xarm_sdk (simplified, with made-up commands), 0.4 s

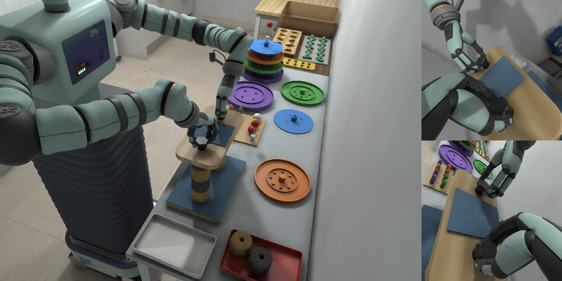R 481 -102 260, 0 0 -100, 60 80 0, 29, tips 13 18 104, 18 59 105, 4 59 105. L 493 46 262, 0 -1 -100, -6 100 -1, 28, tips 21 -18 104, 16 -61 105, 3 -57 104. Base. Camera 672 -655 787, -21 71 -67, 95 32 4
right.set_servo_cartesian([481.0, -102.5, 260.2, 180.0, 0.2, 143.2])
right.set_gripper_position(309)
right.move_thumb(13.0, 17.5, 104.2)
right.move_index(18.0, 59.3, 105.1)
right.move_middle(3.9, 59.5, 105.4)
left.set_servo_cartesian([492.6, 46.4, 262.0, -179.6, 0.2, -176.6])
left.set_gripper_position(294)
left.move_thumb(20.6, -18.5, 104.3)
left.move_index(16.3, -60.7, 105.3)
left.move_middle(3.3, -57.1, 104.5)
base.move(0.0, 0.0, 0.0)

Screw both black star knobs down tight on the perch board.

right.set_servo_cartesian([480.8, -102.6, 260.4, 180.1, 0.1, 124.2])
right.set_gripper_position(151)
right.move_thumb(14.2, 43.1, 96.7)
right.move_index(16.8, 43.9, 101.0)
right.move_middle(3.7, 50.3, 102.5)
left.set_servo_cartesian([490.5, 46.2, 261.6, -179.6, 0.2, -171.6])
left.set_gripper_position(139)
left.move_thumb(8.2, -41.5, 97.3)
left.move_index(17.4, -42.7, 100.3)
left.move_middle(4.2, -52.5, 102.9)
base.move(-0.1, 0.0, 0.0)
